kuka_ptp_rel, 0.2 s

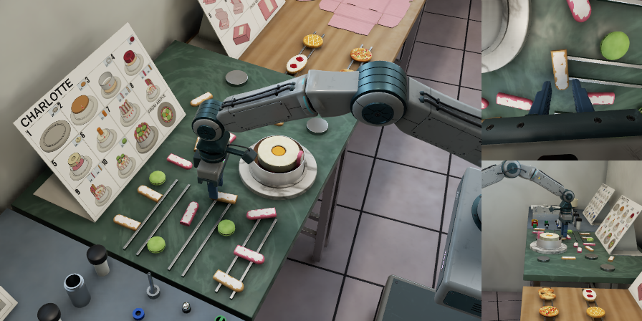R joints -16 59 -7 60 7 61 1, 712 148 44, 0 0 -100, -15 99 0, 31. Torso joints 539. Base. Camera 319 898 1065, 27 -62 -74, -92 -39 -1

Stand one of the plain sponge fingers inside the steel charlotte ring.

PTP_REL {A1 -0.02, A2 0.18, A3 0.02, A4 -0.19, A5 0.00, A6 0.01, A7 0.05}
